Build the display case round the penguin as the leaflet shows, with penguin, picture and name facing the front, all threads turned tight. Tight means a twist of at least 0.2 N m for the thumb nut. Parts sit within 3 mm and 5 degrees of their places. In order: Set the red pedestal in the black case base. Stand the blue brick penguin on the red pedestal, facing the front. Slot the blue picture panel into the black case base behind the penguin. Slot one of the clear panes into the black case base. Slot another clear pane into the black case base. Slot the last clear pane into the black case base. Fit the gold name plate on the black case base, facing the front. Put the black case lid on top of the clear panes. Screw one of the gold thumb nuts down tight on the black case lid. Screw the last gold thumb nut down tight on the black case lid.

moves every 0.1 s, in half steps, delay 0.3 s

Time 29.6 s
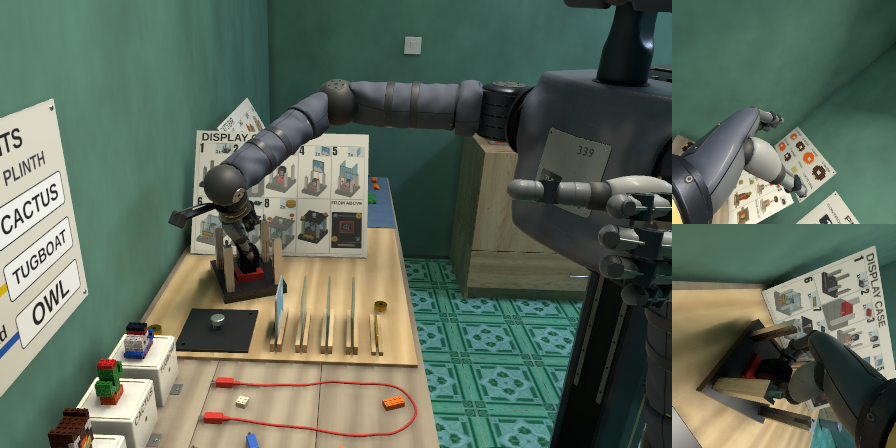C524 R455630510535593515461500592026t515527624i523568626m507568626r490543556l478542551e501556533 L537532334402486488485521597096t515512623i521394624m504394625r487393622l472396602e604623369

Rt500497500m500502500r500499502l500499501
Rt500497500r500500504l501498505
Rt500498500i500501500m500501500r500499503l500499504
Rt500498500m500501500r500498506l501498504
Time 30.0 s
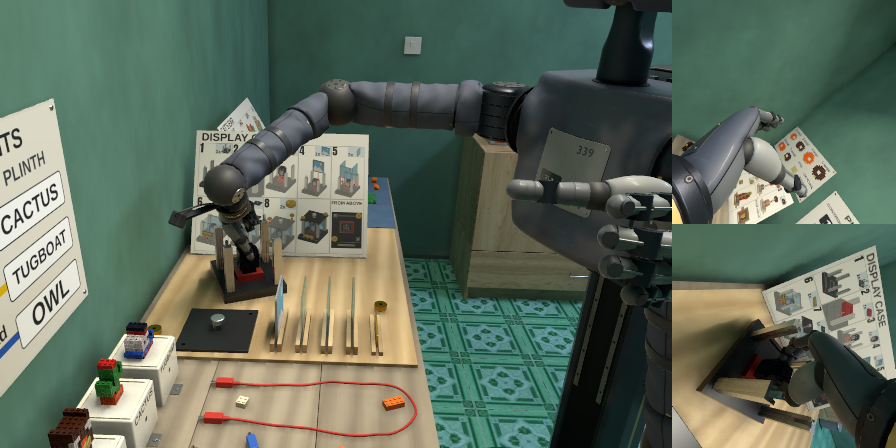C524 R455630510535593515461500592033t515524624i523572625m507572625r490543556l478541551e501556533 L537532334402486488485521597096t515512623i521394624m504394625r487393622l472396602e604623369

Rr500498505l500499504
Rr500499505l501499504
Rr500500502
R500492500r500500502
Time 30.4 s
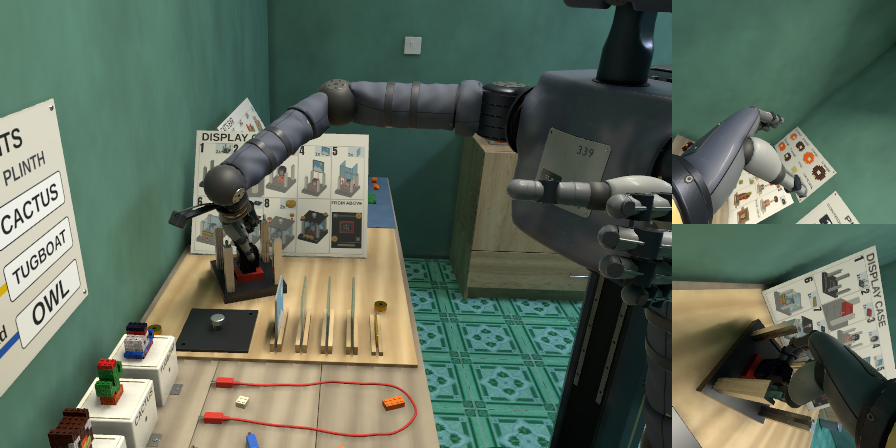C524 R455630510535593515461500592036t515522624i523572625m507573625r490540563l479539556e501556533 L537532334402486488485521597096t515512623i521394624m504394625r487393622l472396602e604623369

R500482500
R502464499500498500500t500504500i500496500m500496500l500500501
R503444496500496500500
R509438484500488500500i500496500m500496500e504462507
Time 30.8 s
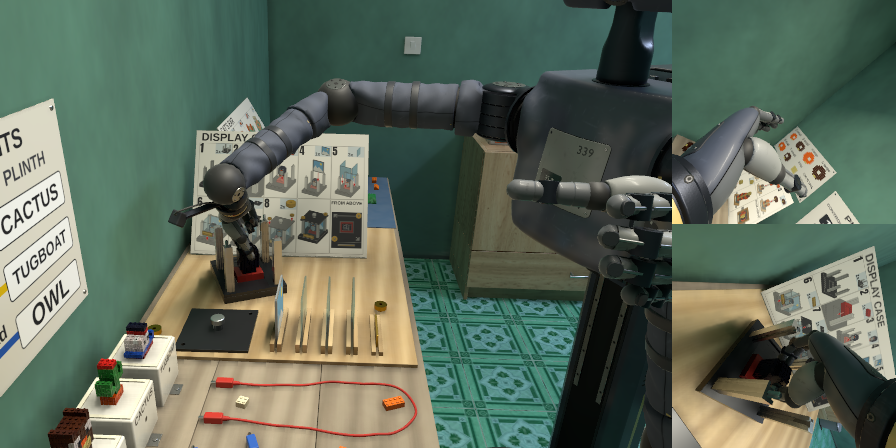C524 R455628510535593515461500592036t515521624i523573625m507573625r490540566l479539559e501555533 L537532334402486488485521597096t515512623i521394624m504394625r487393622l472396602e604623369

R517450465500478500500t500503500i500496500m500496500 Le498500501
R523468451502468499500i500496500m500496500
R525486445504464500500t500503500
R526500447504464500500
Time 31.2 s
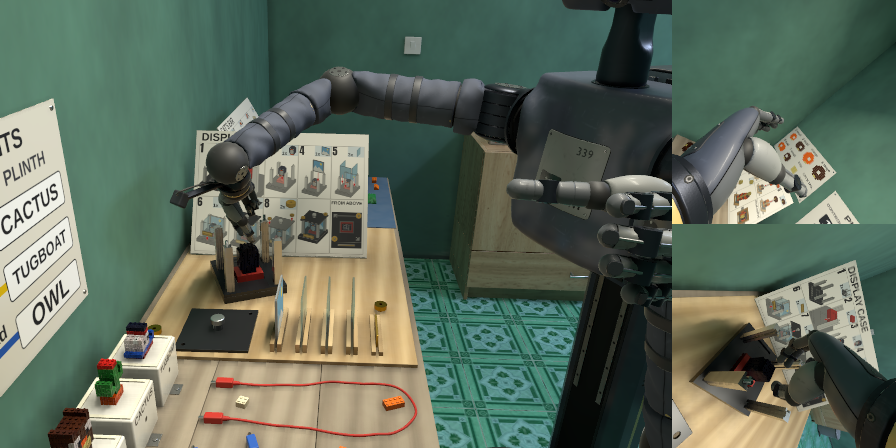C524 R457617506533593518453500588027t515525624i523568625m507568625r490540566l479539560e502548535 L537532334402486488485522597096t515512623i521394624m504394625r487393622l472396602e603623369

R526502447502464499500t500501500
R526502447502462499500t501506499i500496499m500497499r500500498l500501498
R527502446502462499500t500500501i501500500m499500500r499500500l500501500
R527502446503462501500t500506499i500497499m500497499r500500499l500500499
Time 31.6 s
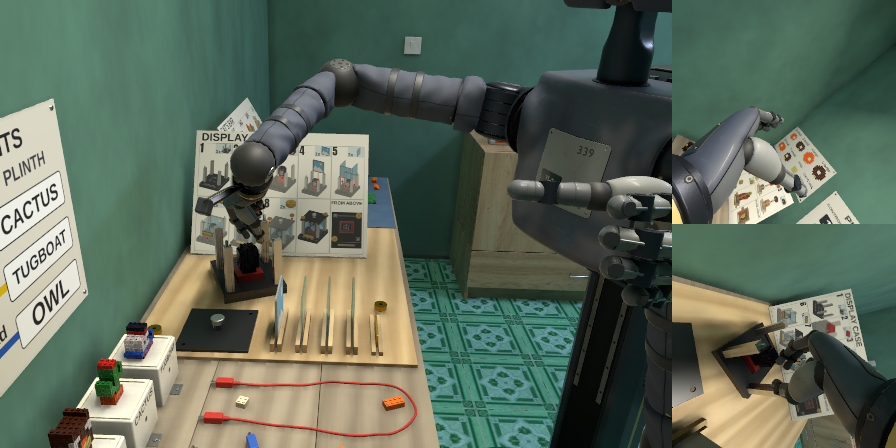C524 R462615495527592528431498572022t515528624i523565625m507565625r490540566l479539560e501546532 L537532334402486488485521597096t515512623i521394624m504394625r487393622l472396602e603623369

R526502447501464502500t500499501i500501501m500501501r500500501l500500501
R527504449503464501500
R526504447502464499500t500497501i500502501
R526502447502462499500l501500500
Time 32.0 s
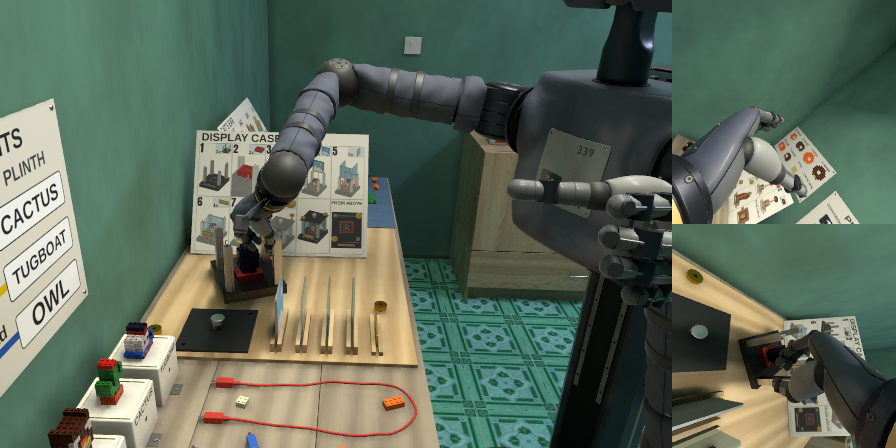C524 R467616484517592536413496550016t515532624i524563625m506563624r490540565l478539559e501545527 L537532334402486488485521597096t515512623i521394624m504394625r487393622l472396602e603623369

R527502449501462502500e498492476
R528506448501464502500e499488473
R527510449501464502500
R521514459501472502500
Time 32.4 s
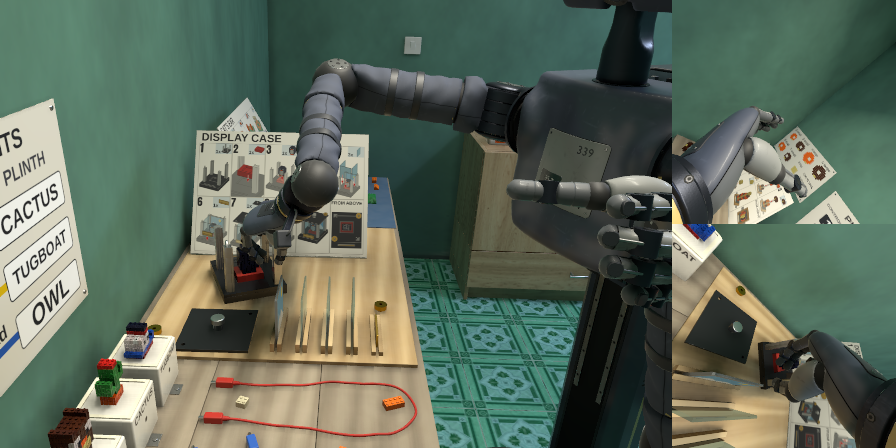C524 R472616473506591541403495524020t515529625i524564626m506564625r490540566l479539559e500545522 L537532334402486488485521597096t515512623i521394624m504394625r487393622l472396602e603623369

R514520476500482500500
R505516493
R502508499
hold
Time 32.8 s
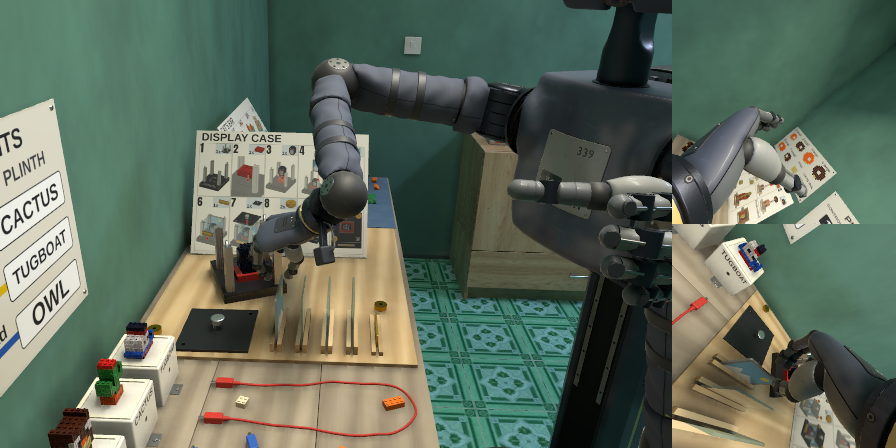C524 R477619464496590542400494503020t515529625i524564626m506564625r490540566l479539559e500545517 L537532334402486488485521597096t515512623i521394624m504394625r487393622l472396602e603623369

hold
hold
R499514503
R497526506500498500500t500505500i500495500m500496500
R497532504t500506500i500494500m500495500
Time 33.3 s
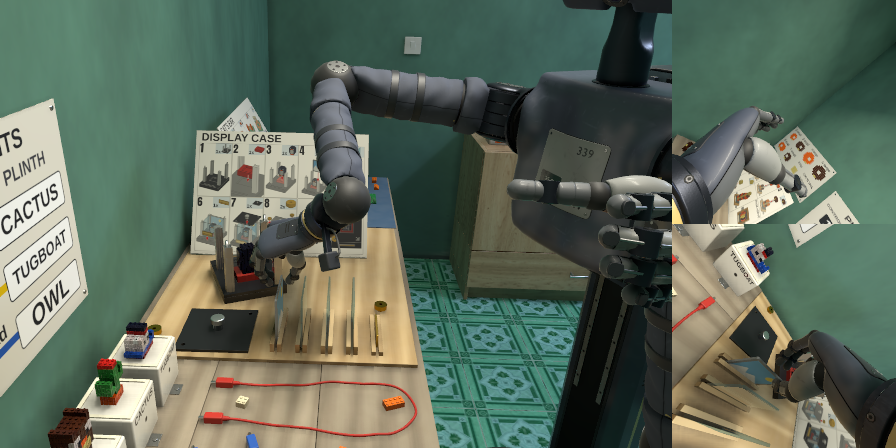C524 R477620464496591542400495503020t515529625i524564626m506564625r490540566l479539559e499545517 L537532334402486488485521597096t515512623i521394624m504394625r487393622l472396602e603623369

R499530503t500506500i500494500m500495500
R500520500t500506500i500494500m500495500
Rt500505500i500494500m500495500
Rt500505500i500493500m500495500
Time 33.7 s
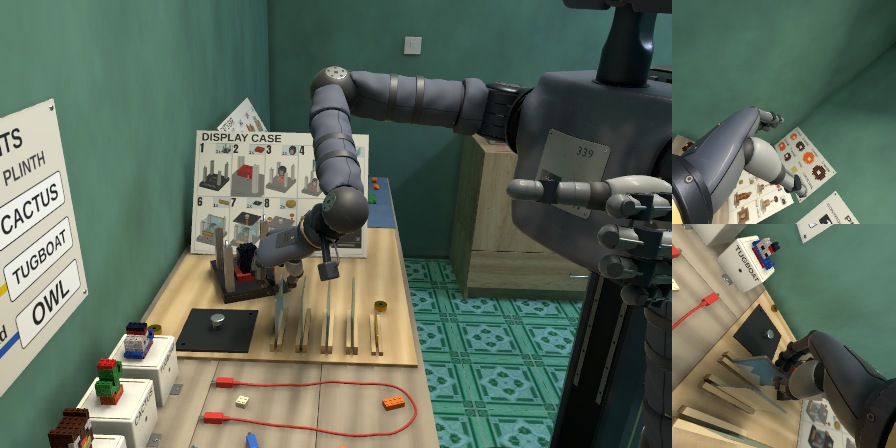C524 R476626464496591542400495502010t515534625i524559626m506560625r490540566l479539559e499549517 L537532334402486488485521597096t515512623i521394624m504394625r487393622l472396602e603623369

Rt500506500m500495500
Rt500505498i499496498m500498499
Rt501514495i498493497m499496497r500500498l500500499
Rt502521491i497490495m499492495r500500497l500500497
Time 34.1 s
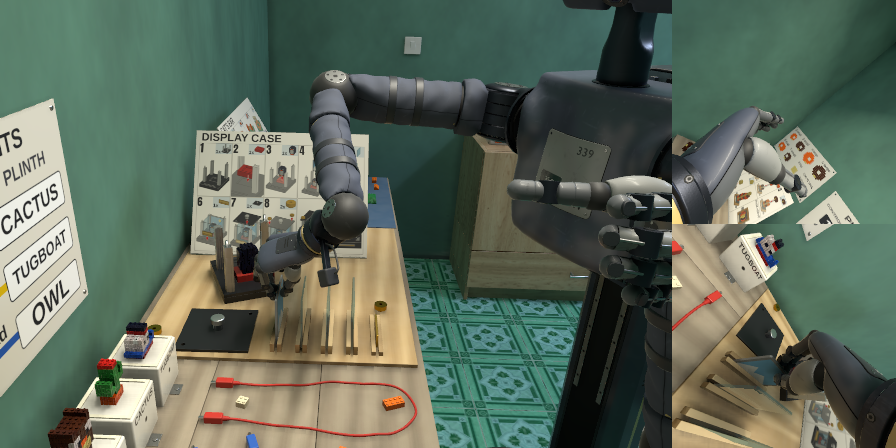C524 R476627464496591542400495502001t515538625i524554627m507555626r490540566l479539559e499549517 L537532334402486488485521597096t515512623i521394624m504394625r487393622l472396602e603623369

Rt502523490i497488495m499491495
R501498502m499490495r500500497l501500497
R501488502i497487495r500500497
R500472500l501501498
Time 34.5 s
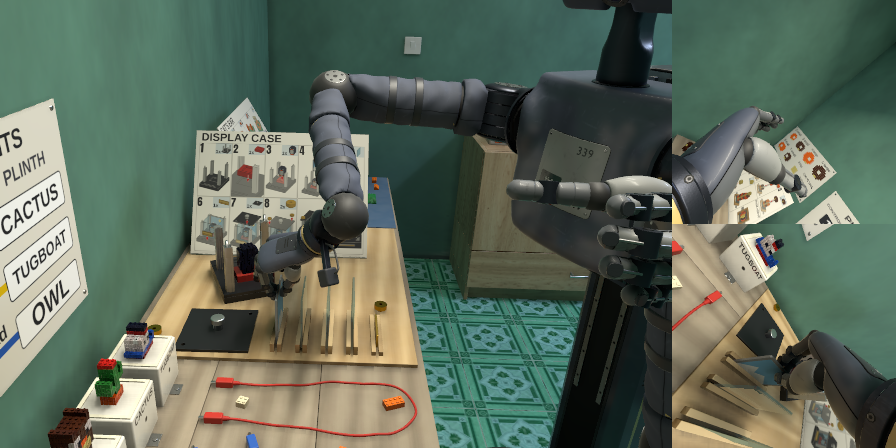C524 R476627464496591542400495502000t515540624i524554626m506554625r490540563l479539557e499550517 L537532334402486488485521597096t515512623i521394624m504394625r487393622l472396602e603623369

R499446503500494500500r500500497l500500498e504464516
R498426508502486499500e508450535
R494424522502466499500t503522491r500501497l500500498e515446565
R489436534499448498500
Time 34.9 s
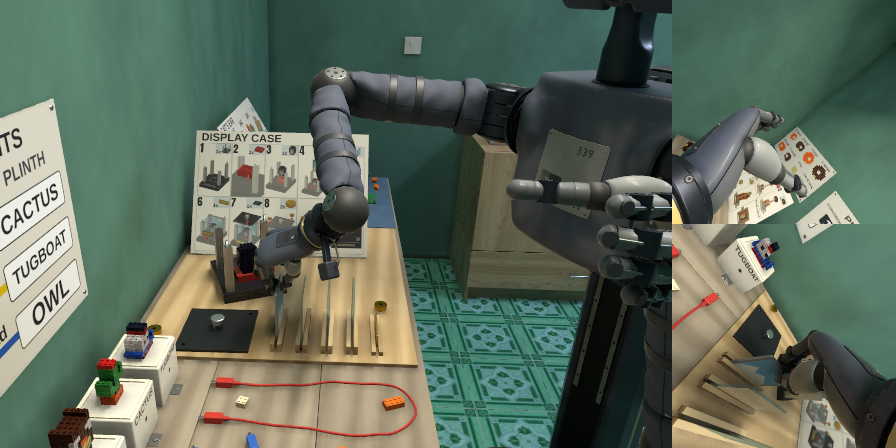C524 R476621465495591542400495500000t515540624i524553626m505554625r490540560l479540554e499546518 L537532334402486488485521597096t515512623i521394624m504394625r487393622l472396602e603623369

R486450542499438498500
R485462543500434500500r500501498l500501499
R486466542500434500500e552498624
R486468542500436500500e561504619
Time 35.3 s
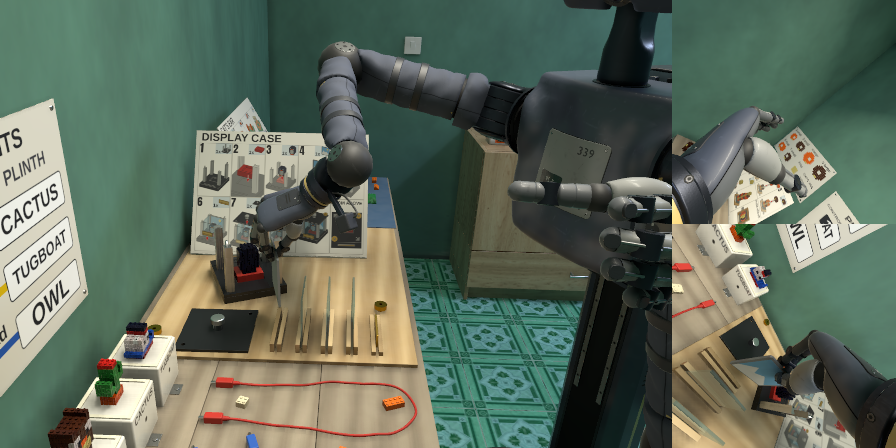C524 R474607471482591538406496467000t515540624i524553626m505554625r490541558l479540552e504537537 L537532334402486488485521597096t515512623i521394624m504394625r487393622l472396602e603623369

R486468542500436500500r499501499l500501499e568512611
R485470543499436498500e570520598
R484470541499438498500e565522581
R484472538499440498500
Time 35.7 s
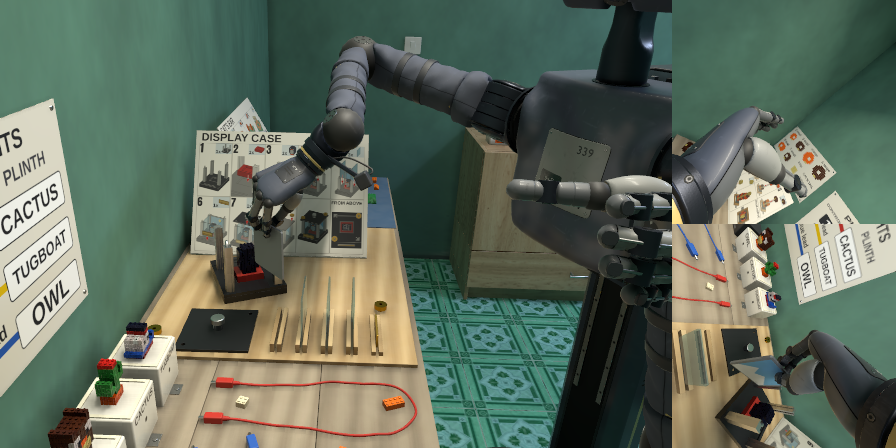C524 R470600479466590526432496427000t515540624i523553626m505554625r490542556l478541551e517538562 L537532334402486488485521597096t515512623i521394624m504394625r487393622l472396602e603623369

R485472535500444500500
R484474534498446501500
R484474534500446500500
R484474536500446500500e511520512
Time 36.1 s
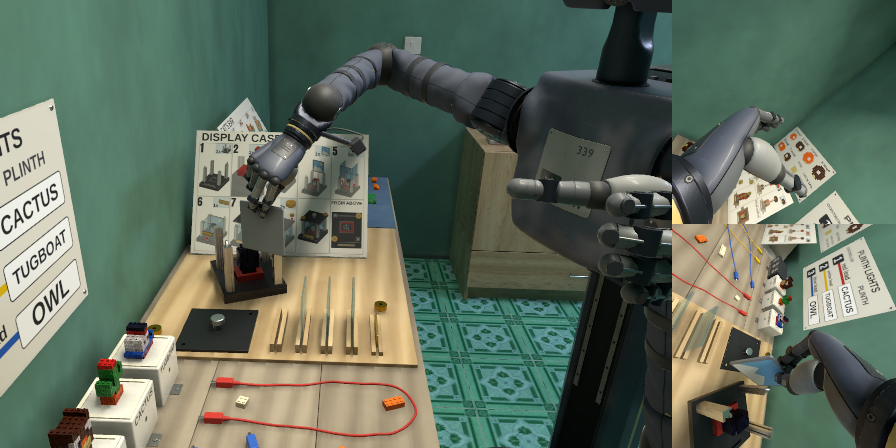C524 R467594487459591509470496405000t515540624i523553626m505554625r490542556l478542551e529543576 L537532334402486488485522597096t515512623i521394624m504394625r487393622l472396602e603623369

R484478536500444500500e499522503
R485490535500442500500e490514494
R486502533500444500500e484504488
R489512522500462500500e483498486
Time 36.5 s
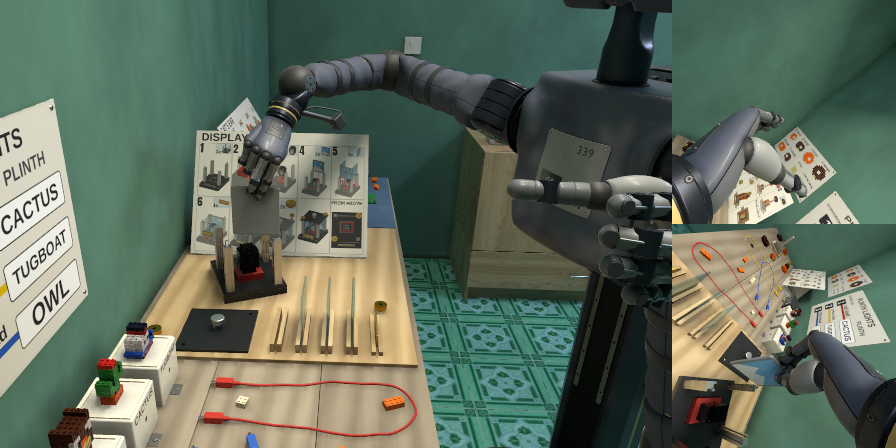C524 R463589494459591492509495401000t515540624i523553626m505554625r490542556l478542551e532547579 L537532334402486488485521597096t515512623i521394624m504394625r487393622l472396602e603623369

R495518507500482500500
R501516502
R503510501
hold
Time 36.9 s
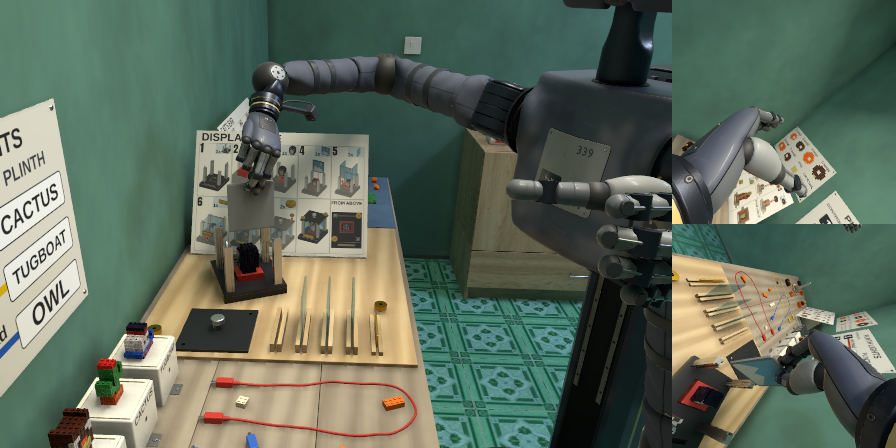C524 R461591498463591480537495407000t515540624i523553626m505554625r490542556l478542551e529547577 L537532334402486488485521597096t515512623i521394624m504394625r487393622l472396602e603623369

R500500500
hold
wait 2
R500504500497500499500
R498510501494500497500
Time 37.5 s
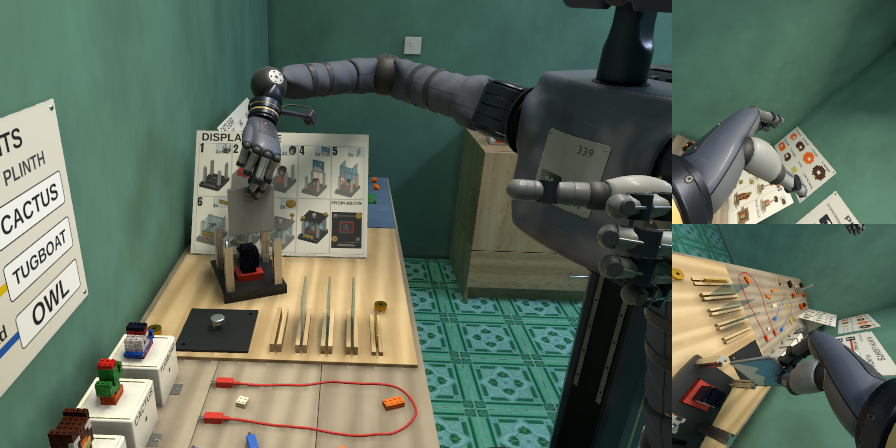C524 R461592498463591480537495407000t515540624i523553626m505554625r490542556l478542551e529548577 L537532334402486488485521597096t515512623i521394624m504394625r487393622l472396602e603623369

R498514501
R498514501
R500508500
hold
hold
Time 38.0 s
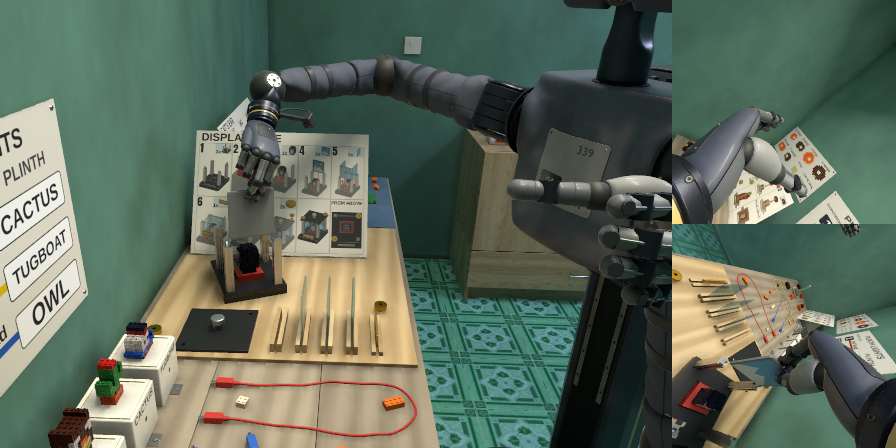C524 R461594498464591478537492407000t515540624i523553626m505554625r490542556l478542551e529549577 L537532334402486488485521597096t515512623i521394624m504394625r487393622l472396602e603623369

R500502500i497486494m500491496r500501500
R501506502500498500500
R504508503
R503510501
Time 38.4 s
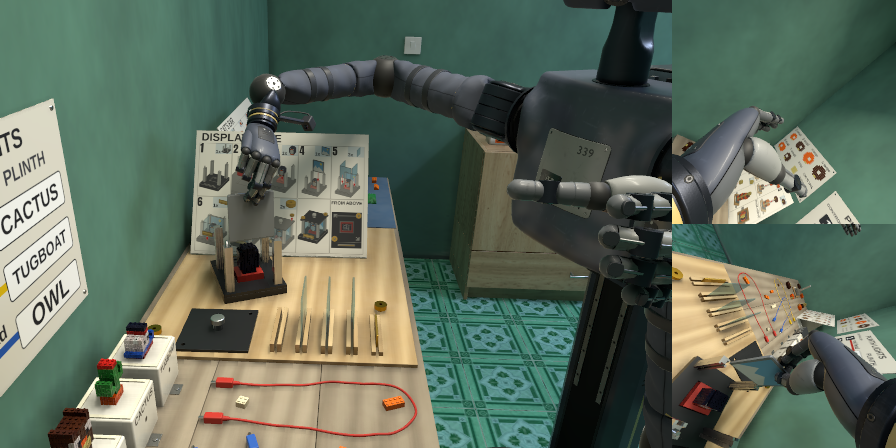C524 R461595498464591478537492407000t515540624i524553626m505554625r490543556l478542551e529549577 L537532334402486488485521597096t515512623i521394624m504394625r487393622l472396602e603623369

R500510500498500501500
R500510500
R501512502
R501514502
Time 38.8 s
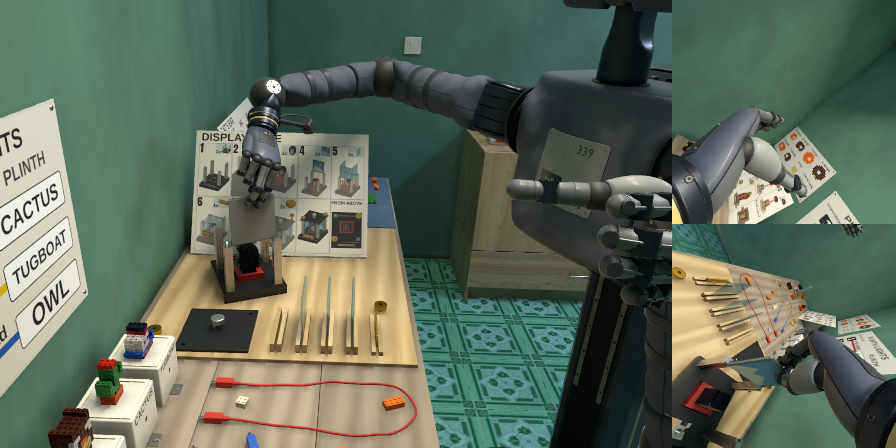C524 R461597499464590477538491408000t514540624i524552626m505555625r490543556l478542551e529549577 L537532334402486488485521597096t515512623i521394624m504394625r487393622l472396602e603623369

R501516502
R500500500
R501498502
hold
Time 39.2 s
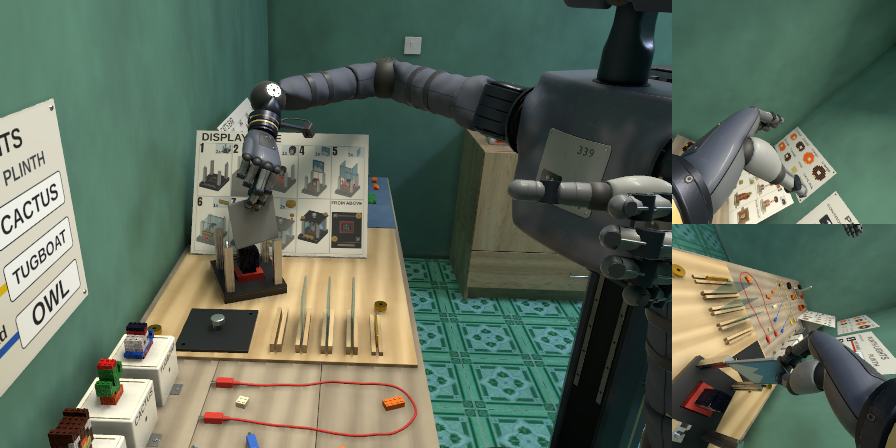C524 R461599498464590476538491408000t513540624i524552626m505555626r490543556l478542551e529550577 L538532334402486488485521597096t515512623i521394624m504394625r487393622l472396602e603623369

hold
hold
Rt505522491m500489494
R501500502
R501492502
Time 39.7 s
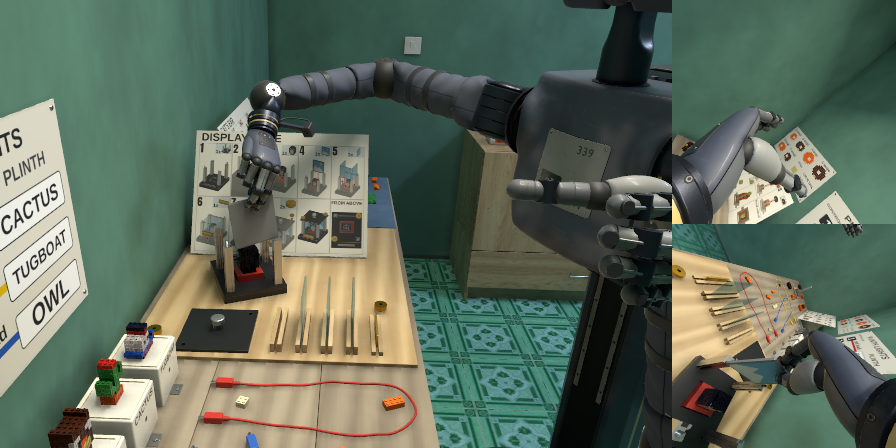C524 R461598499464590477538491408000t514540624i524552626m505555626r490543556l478542551e529550577 L537532334402486488485521597096t515512623i521394624m504394625r487393622l472396602e603623369

R500482500
R500476500
R500478500
R500484500
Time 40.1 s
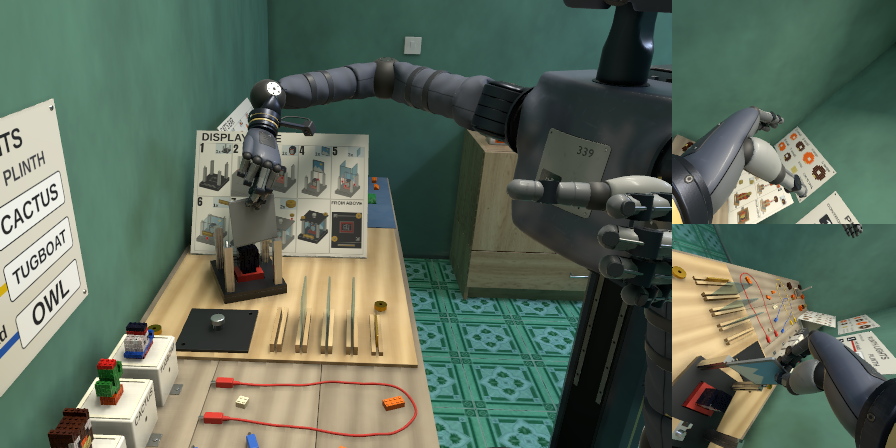C524 R461597499464590477538491408000t514540624i524552626m506555625r490543556l478542551e529550577 L537532334402486488485521597096t515512623i521394624m504394625r487393622l472396602e603623369

hold
hold
R501498497
hold
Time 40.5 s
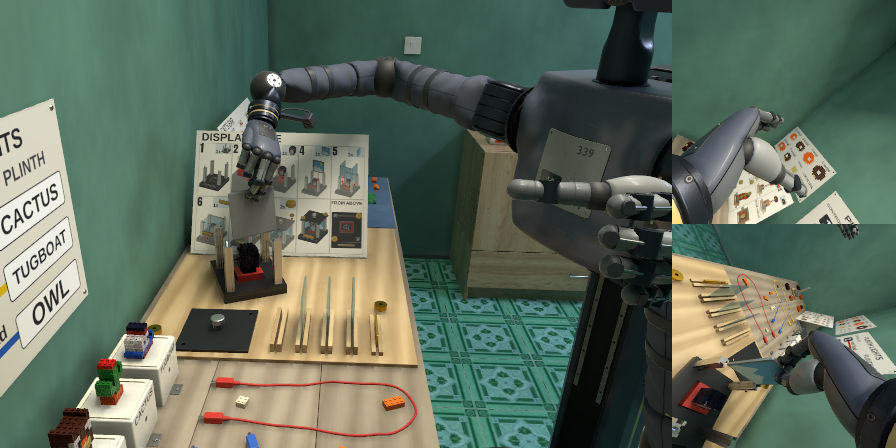C524 R461593499464590477538491408000t514540624i524552626m506555625r490543556l478542551e529549577 L537532334402486488485521597096t515512623i521394624m504394625r487393622l472396602e603623369

hold
hold
R501502502496506502500
R504504503494510506500
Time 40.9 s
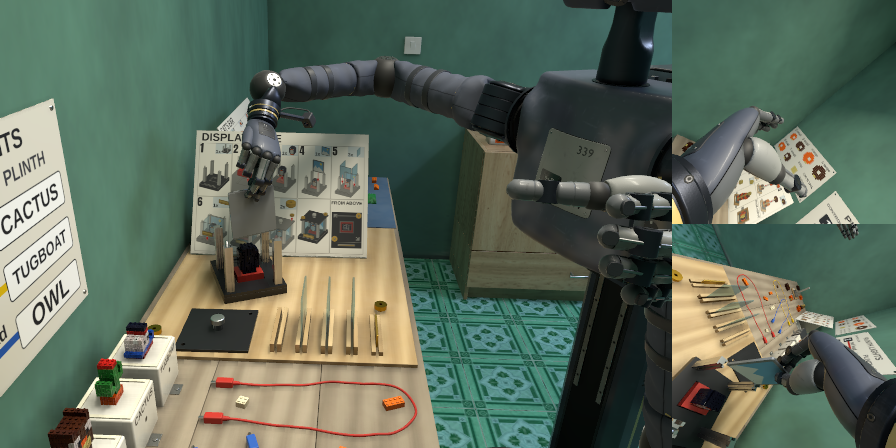C524 R461593498464590477538491408000t514540624i524552626m506555625r490543556l478542551e529549577 L537532334402486488485521597096t515512623i521394624m504394625r487393622l472396602e603623369

R504508503492510507500t506522491i496486494
R503510501494508506500
R502508499
R500504500
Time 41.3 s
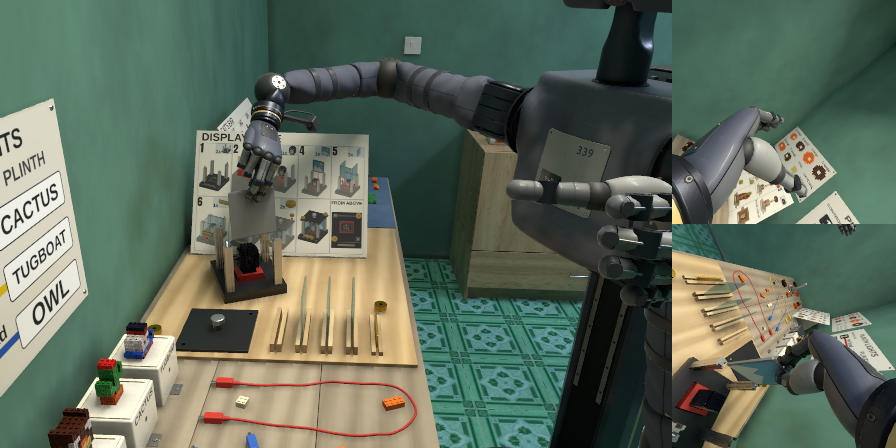C524 R461594499460588476533489406000t515540624i525552626m506555625r490543556l478542551e532550579 L537532334402486488485521597096t515512623i521394624m504394625r487393622l472396602e603623369

hold
Ri494486493
hold
hold
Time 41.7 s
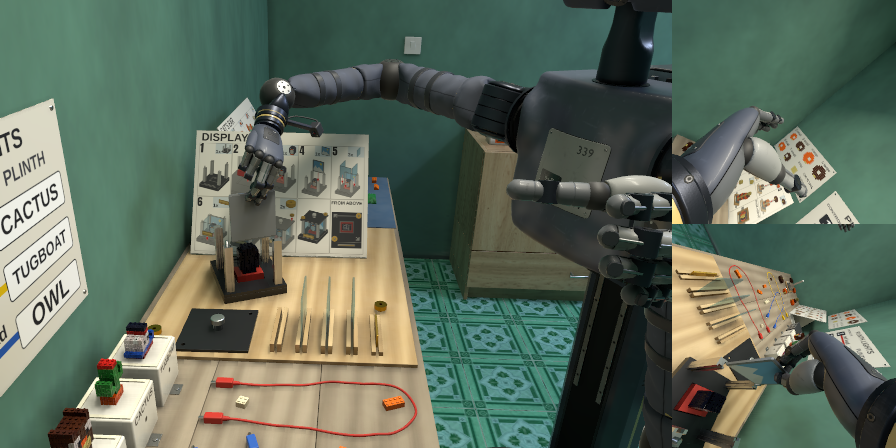C524 R461595499459588475531488406000t515540625i526552626m506555625r490543556l478542551e533551580 L537532334402486488485521597096t515512623i521394624m504394625r487393622l472396602e603623369

R500502500498502501500
R499504498499504503500i497486494m500491495
R500506500499502503500
R500508500
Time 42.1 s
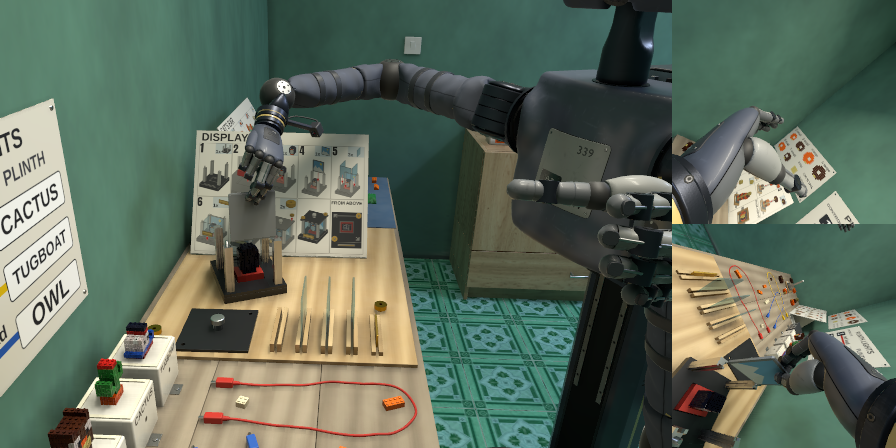C524 R461595499458587475531488406000t515540624i523553626m506554625r490543556l478542551e533551580 L537532334402486488485521597096t515512623i521394624m504394625r487393622l472396602e603623369

R500510500
R500512500
R502512499
R502512499
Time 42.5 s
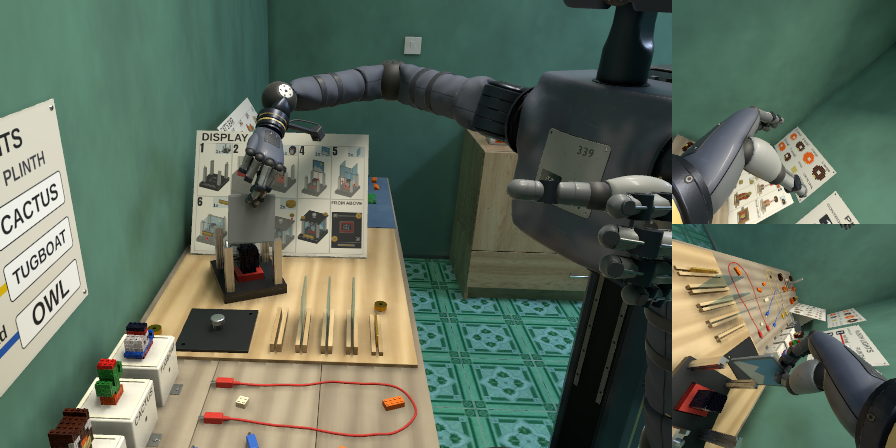C524 R461597499457587475530488405000t516540624i521553626m507554625r490543556l478542551e533552581 L537532334402486488485521597096t515512623i521394624m504394625r487393622l472396602e603623369

R500514500
R497500499t504522491i499486495m498492497
hold
hold
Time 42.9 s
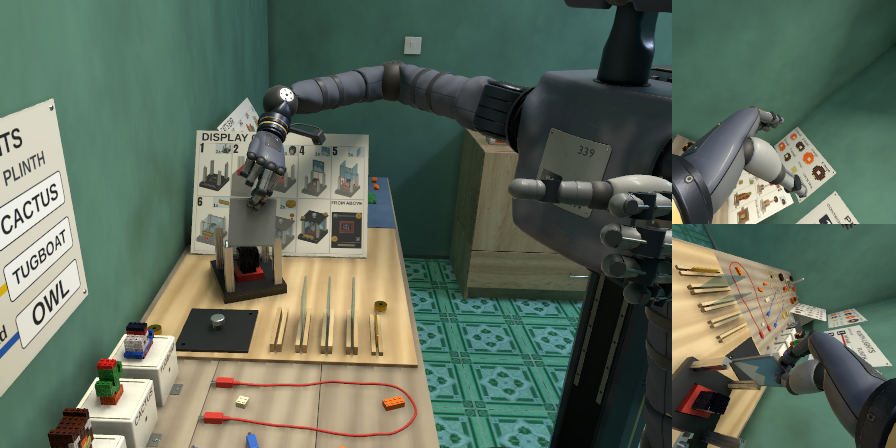C524 R462599499457587475530488405000t516540624i521553626m507553624r490543556l478542551e534552581 L538532334402485488485521597096t515512623i521394624m504394625r487393622l472396602e603623369

hold
R498504501
hold
hold
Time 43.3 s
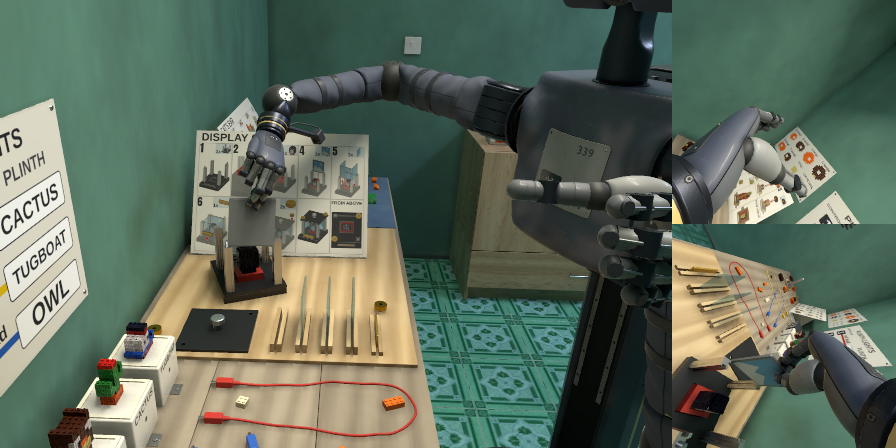C524 R461598499457587475530488405000t516540624i522553626m506554625r490543556l478542551e533552581 L538532334402486488485521597096t515512623i521394624m504394625r487393622l472396602e603623369

R497496499
R497486499t503522491i498486493m500492495
R497478499
R500474500
R503480501
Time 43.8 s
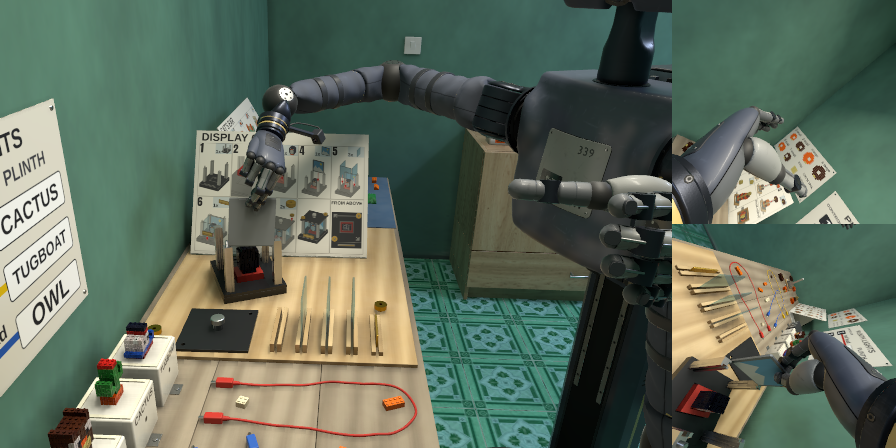C524 R461598499457587475530488405000t516540625i522553626m506554625r490543556l478542551e533552581 L537532334402486488485521597096t515512623i521394624m504394625r487393622l472396602e603623369

R502488499
hold
R500498500
hold
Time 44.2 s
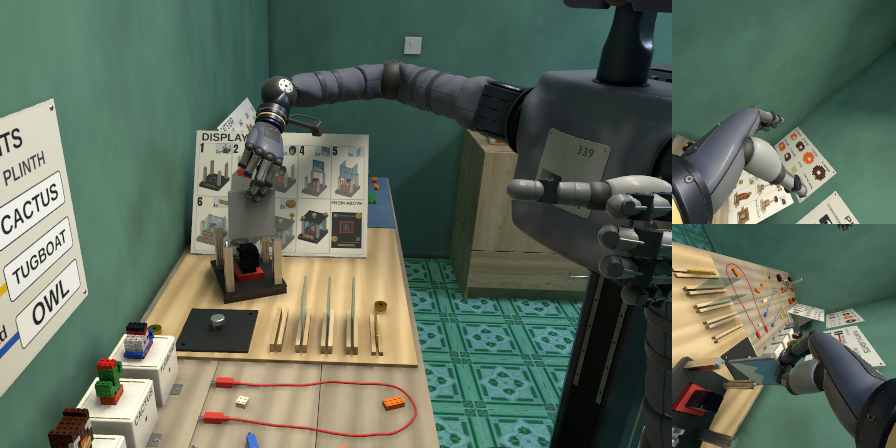C524 R461593499457587475530488405000t515540624i523553625m507554625r490543556l478542551e533551581 L538532334402486488485521597096t515512623i521394624m504394625r487393622l472396602e603623369

hold
R500500500
R498502501504496500500
R497504499506492499500
R497508499506492499500
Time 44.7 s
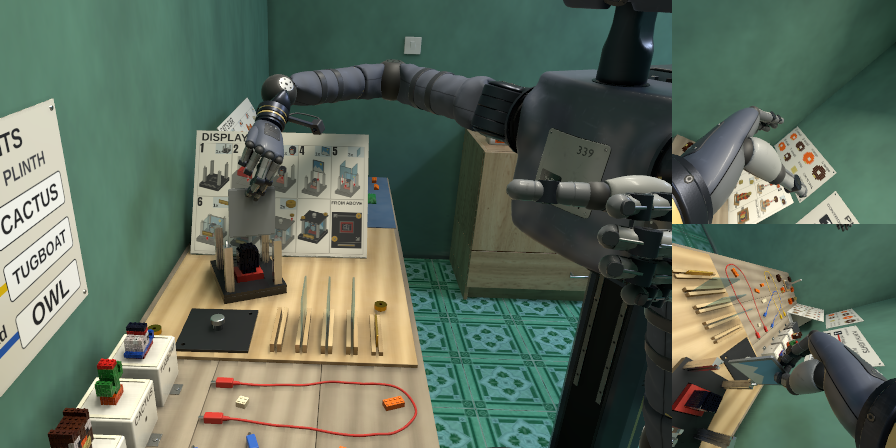C524 R461593499457587475530488405000t515540624i523553625m507554625r490543556l478542551e533551581 L537532334402486488485521597096t515512623i521394624m504394625r487393622l472396602e603623369

R498512501
R500510500503498501500
hold
hold
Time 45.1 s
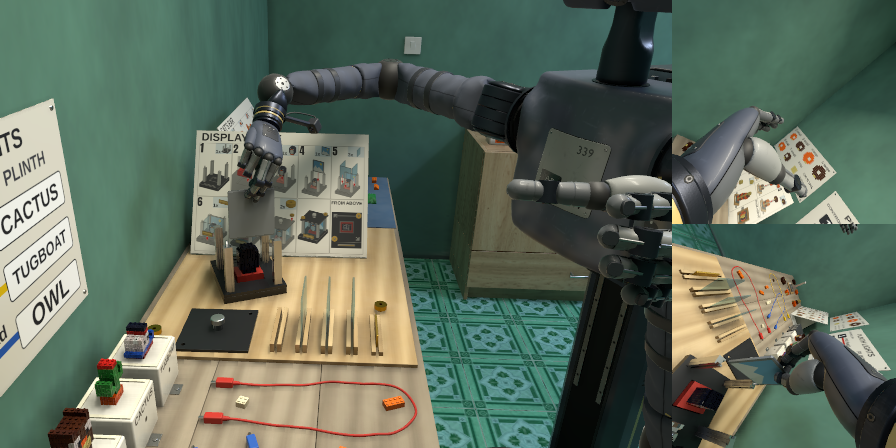C524 R461594499459588477534491406000t515540624i523553625m507554625r490543556l478542551e531551579 L537532334402486488485521597096t515512623i521394624m504394625r487393622l472396602e603623369

hold
hold
R503504501499498498500
R503508501t502522491i497487495
R500510500
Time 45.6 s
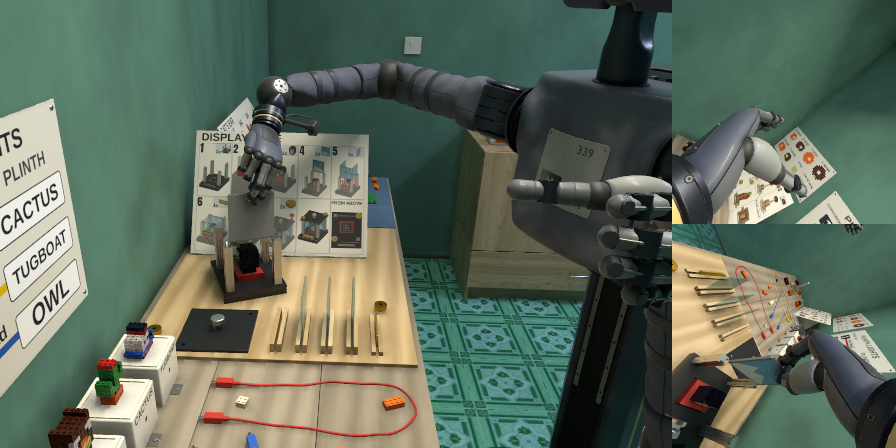C524 R461595499459588477535492407000t515540624i523553625m507554625r490543556l478542551e531551579 L537532334402486488485521597096t515512623i521394624m504394625r487393622l472396602e603623369

R500510500
R500510500
R500512500
R500512500
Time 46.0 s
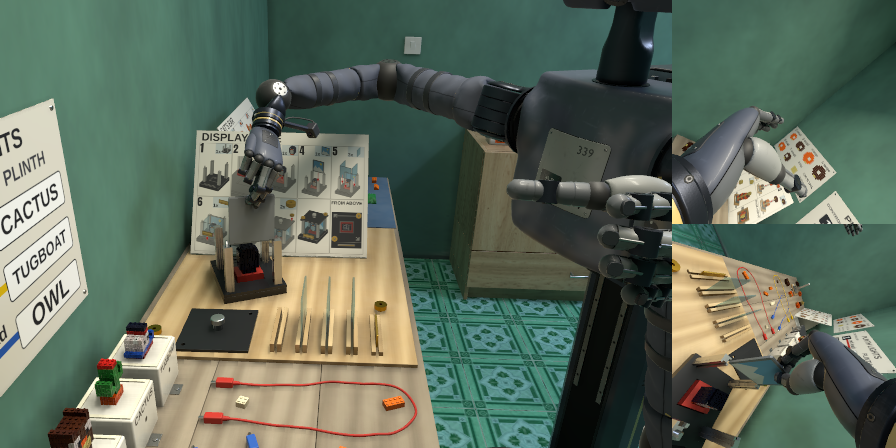C524 R461597499459588476536492407000t515540624i523553626m507554625r490543556l478542551e531551579 L537532334402486488485521597096t515512623i521394624m504394625r487393622l472396602e603623369

R502510499
R500506500
hold
R500500500
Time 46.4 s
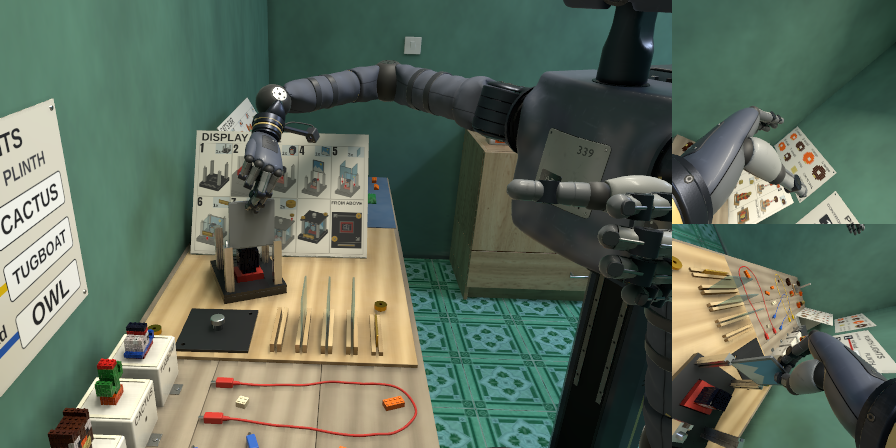C524 R461600499460588476536491407000t515540624i523553626m507554625r490543556l478542551e531552579 L537532334402486488485521597096t515512623i521394624m504394625r487393622l472396602e603623369

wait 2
R500510500
R500524500
R501542502
R501554502
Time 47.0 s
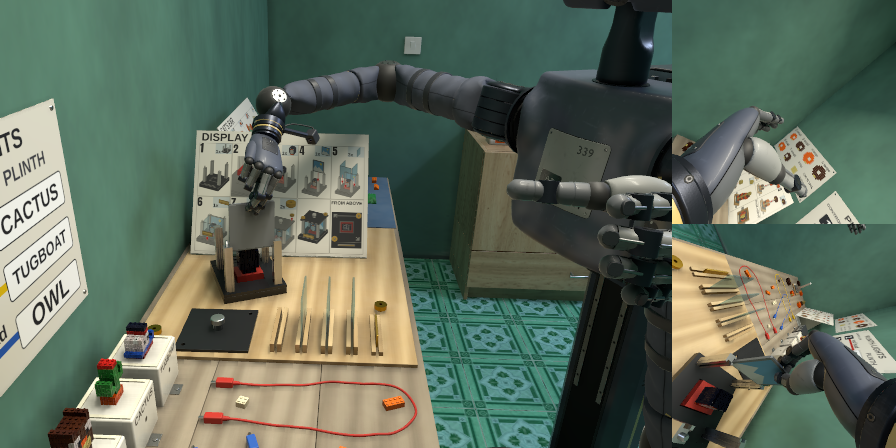C524 R461600499459588476536491407000t515540624i523553626m507554625r490543556l478542551e531552579 L537532334402486488485521597096t515512623i521394624m504394625r487393622l472396602e603623369

R500560500501500502500
R500560500
R501552502e490506494
R501542502e492502498
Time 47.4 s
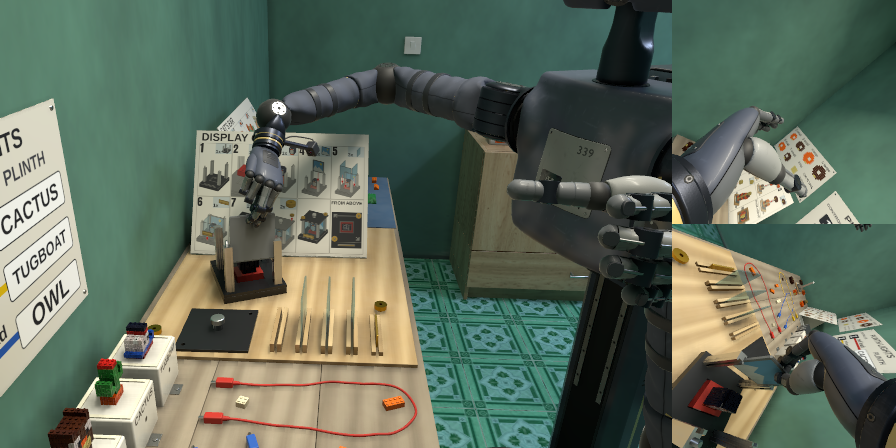C524 R461610499459588476536492407000t515540624i523553626m507554625r490543556l478542551e530554578 L537532334402486488485521597096t515512623i521394624m504394625r487393622l472396602e603623369

R504528503e495502496
R502516504
R501508502
hold
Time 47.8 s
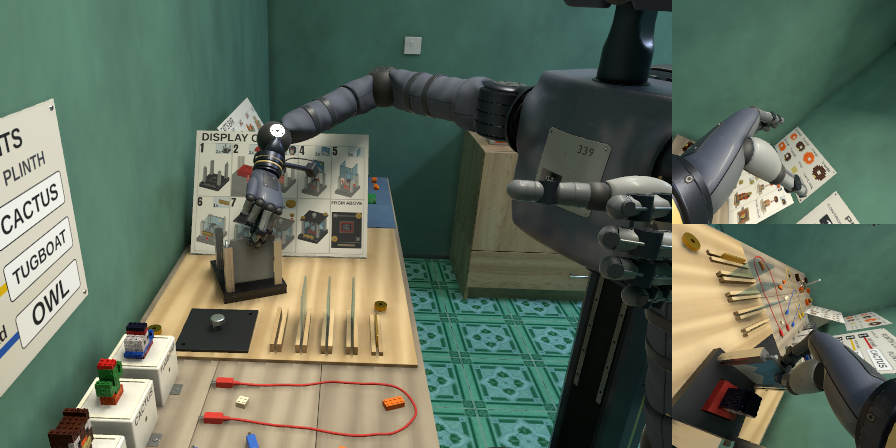C524 R461621498459588477536492407000t515540624i523553626m507554625r490543556l478542551e528555577 L537533334402486488485521597096t515512623i521394624m504394625r487393622l472396602e604623369

hold
Rt502517494i498489496m499493497
Rt501507498i499496499m500497499
Rt500499500i500501500m500501500
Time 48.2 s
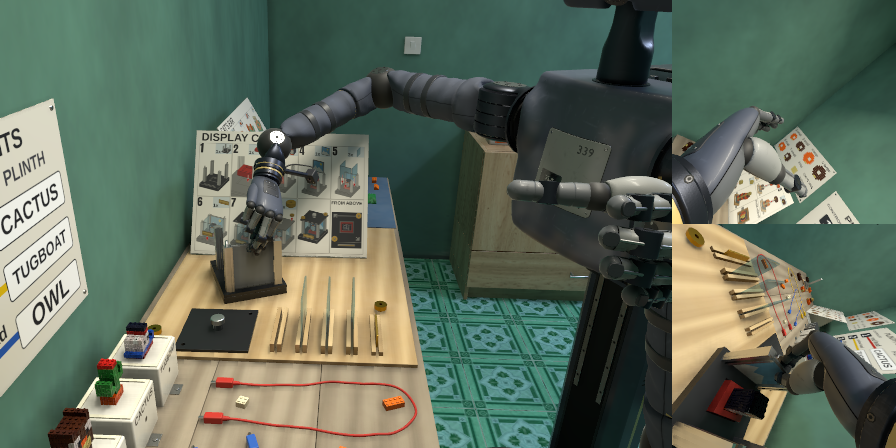C524 R461622498459588477536492407000t515540625i524554626m507555625r490543556l478542551e528555576 L537532334402486488485521597096t515512623i521394624m504394625r487393622l472396602e604623369

Rt500498500i499502500m500502500
Rt500497499i500503499m500503499
Rt500496500i500504500m500504500
Rt500494500i500509500m500506500r500500503l500499501
Ri500506499m500504500r500500504l501498505
R500498500i500503499r500496505l500499504
